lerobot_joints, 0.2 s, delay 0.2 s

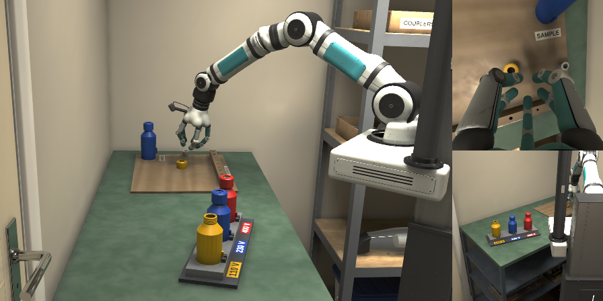R joints 2 53 71 -3 37 113, 800 -38 100, 31 -5 -95, -39 -92 -8, 37, tips 0 -26 146, 25 -8 146, 16 22 147, -16 22 147, -26 -8 147. Torso joints 728. Base. Camera -265 1391 581, 51 -81 -27, -84 -55 4
{"j1.pos": 2.4, "j2.pos": 53.0, "j3.pos": 71.4, "j4.pos": -3.0, "j5.pos": 37.4, "j6.pos": 113.4, "grip.pos": 24, "thumb_x.pos": 0.0, "thumb_y.pos": -26.5, "thumb_z.pos": 146.4, "index_x.pos": 25.3, "index_y.pos": -7.9, "index_z.pos": 146.5, "middle_x.pos": 15.6, "middle_y.pos": 21.6, "middle_z.pos": 146.6, "ring_x.pos": -15.7, "ring_y.pos": 21.8, "ring_z.pos": 146.8, "little_x.pos": -25.5, "little_y.pos": -8.4, "little_z.pos": 146.6, "t1.pos": 728.1, "forward.pos": 0.0, "left.pos": 0.0, "turn_left.pos": 0.0}

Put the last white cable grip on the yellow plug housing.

{"j1.pos": 7.9, "j2.pos": 68.9, "j3.pos": 46.1, "j4.pos": -0.4, "j5.pos": 43.5, "j6.pos": 109.2, "grip.pos": 24, "thumb_x.pos": 0.0, "thumb_y.pos": -26.9, "thumb_z.pos": 146.8, "index_x.pos": 25.6, "index_y.pos": -8.1, "index_z.pos": 146.6, "middle_x.pos": 15.7, "middle_y.pos": 22.0, "middle_z.pos": 146.7, "ring_x.pos": -15.9, "ring_y.pos": 22.0, "ring_z.pos": 146.9, "little_x.pos": -25.9, "little_y.pos": -8.4, "little_z.pos": 146.7, "t1.pos": 728.1, "forward.pos": -0.1, "left.pos": 0.1, "turn_left.pos": 0.0}
